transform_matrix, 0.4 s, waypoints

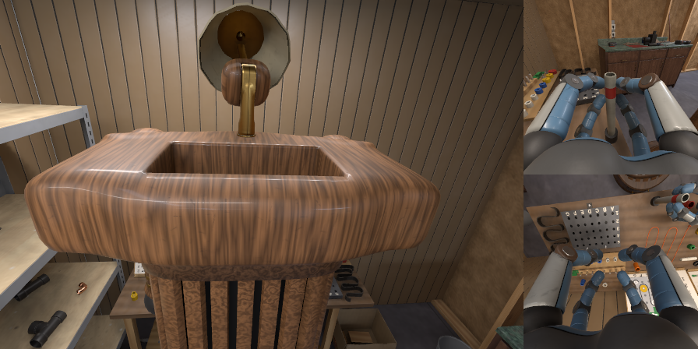R 500 -341 359, 0 0 -100, 76 64 0, 46, tips 0 -33 179, 32 0 179, 0 32 179, -32 0 179. L 402 -122 163, -26 -96 0, -69 19 70, 32, tips 0 25 179, 26 -1 179, 0 -26 179, -26 1 179. Base. Camera -524 14 1127, 92 -10 -39, -8 -100 5
right matrix: -0.644 0.765 0.001 0.500 0.765 0.644 0.003 -0.341 0.002 0.002 -1.000 0.359; gripper: 0.046; thumb: 0.000 -0.033 0.179; index: 0.032 0.000 0.179; middle: 0.000 0.032 0.179; ring: -0.032 0.000 0.179
left matrix: 0.675 -0.689 -0.264 0.402 -0.184 0.189 -0.965 -0.122 0.715 0.699 0.001 0.163; gripper: 0.032; thumb: 0.000 0.025 0.179; index: 0.026 -0.001 0.179; middle: 0.000 -0.026 0.179; ring: -0.026 0.001 0.179
base: 0.000 0.000 0.000

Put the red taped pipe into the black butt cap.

right matrix: -0.646 0.763 0.006 0.500 0.763 0.646 -0.003 -0.340 -0.006 0.003 -1.000 0.359; thumb: 0.000 -0.034 0.179; index: 0.033 0.000 0.179; middle: 0.000 0.033 0.179; ring: -0.033 0.000 0.179
left matrix: 0.678 -0.685 -0.267 0.401 -0.193 0.184 -0.964 -0.122 0.710 0.705 -0.007 0.162; gripper: 0.048; thumb: 0.000 0.035 0.179; index: 0.035 0.000 0.178; middle: 0.000 -0.035 0.179; ring: -0.035 0.000 0.179
